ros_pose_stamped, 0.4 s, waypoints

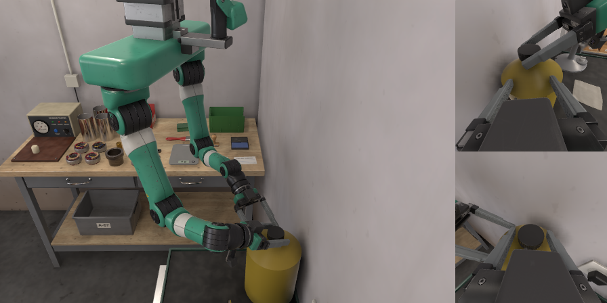R 456 -197 262, 54 70 -47, 79 -61 0, 66. L 408 -159 228, 68 -61 -41, -67 -74 1, 80. Base. Camera 533 -895 1002, -27 80 -54, 95 33 1
right_pose: {position: {x: 0.4559, y: -0.1967, z: 0.2625}, orientation: {x: -0.769, y: -0.380, z: -0.461, w: 0.228}}
right_gripper: {position: 0.0665}
left_pose: {position: {x: 0.4078, y: -0.1589, z: 0.2281}, orientation: {x: 0.784, y: -0.300, z: 0.506, w: 0.197}}
left_gripper: {position: 0.0800}
base: {forward: 0.0000, left: 0.0000, turn_left: 0.000}

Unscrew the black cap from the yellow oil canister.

right_pose: {position: {x: 0.4576, y: -0.1974, z: 0.2619}, orientation: {x: -0.821, y: -0.247, z: -0.492, w: 0.149}}
right_gripper: {position: 0.0670}
left_pose: {position: {x: 0.4078, y: -0.1578, z: 0.2238}, orientation: {x: 0.787, y: -0.302, z: 0.502, w: 0.192}}
base: {forward: -0.0001, left: -0.0001, turn_left: 0.000}
